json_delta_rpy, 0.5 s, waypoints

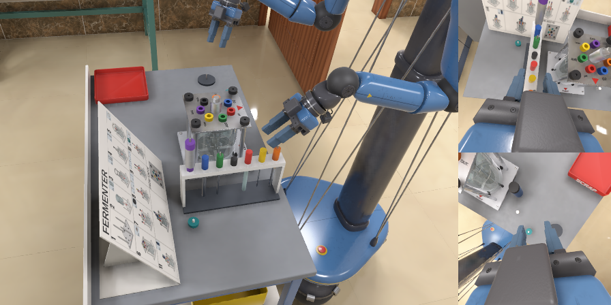R 474 -302 228, 33 27 -90, 64 -77 0, 40. L 440 187 237, 71 -3 -71, -4 -100 0, 40. Base. Camera 778 896 959, -21 -66 -72, -97 24 7

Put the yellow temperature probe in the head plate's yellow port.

{"right": {"position": {"x": 0.2, "y": 0.2, "z": -0.3}}, "left": {"position": {"x": 9.7, "y": -0.2, "z": -43.1}, "rotation": {"roll": 0.5, "pitch": 0.1, "yaw": 0.5}, "grip": 0.28}, "base": {"forward": 0.0, "left": 0.1, "turn_left": 0.0}}
